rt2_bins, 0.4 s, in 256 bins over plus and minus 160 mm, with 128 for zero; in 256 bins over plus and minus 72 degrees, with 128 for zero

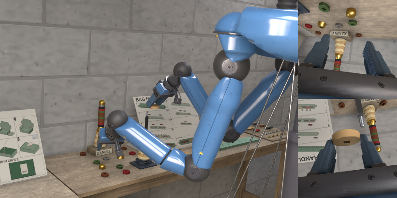R 548 54 286, 66 -2 -75, 2 100 0, 47. L 553 300 129, 62 -36 -69, 50 87 0, 63. Base. Camera -514 1198 622, 68 -71 -20, -71 -70 8

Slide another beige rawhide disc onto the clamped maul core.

0 133 149 125 128 128 126 141 128 128 128 128 128 128 83 128 128 128
